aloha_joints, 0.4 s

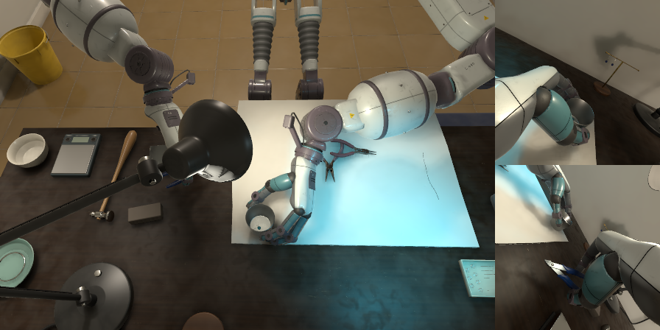R joints 142 72 -120 125 -148 39 -135, 732 -290 61, 40 -15 -91, 79 57 25, 26, tips 21 25 153, 22 87 155, 9 56 79. L joints 106 34 -87 106 11 -52 143, 844 -93 46, 35 -77 -53, -91 -42 0, 59, tips 22 -18 153, 30 -96 155, 6 -98 154. Torso joints 273. Camera 1100 -86 741, -50 -5 -87, -3 100 -5
[1.848, 0.592, -1.521, 1.855, 0.185, -0.900, 2.490, 0.50, 0.022, -0.018, 0.153, 0.030, -0.096, 0.155, 0.006, -0.098, 0.154, 2.483, 1.253, -2.103, 2.186, -2.578, 0.672, -2.365, 0.22, 0.021, 0.025, 0.153, 0.022, 0.087, 0.155, 0.009, 0.056, 0.079, 0.273]

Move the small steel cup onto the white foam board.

[1.848, 0.592, -1.520, 1.856, 0.185, -0.901, 2.490, 0.36, 0.021, -0.021, 0.153, 0.030, -0.092, 0.154, 0.006, -0.094, 0.154, 2.484, 1.254, -2.102, 2.186, -2.577, 0.672, -2.365, 0.09, 0.022, 0.034, 0.152, 0.023, 0.078, 0.153, 0.009, 0.056, 0.079, 0.273]
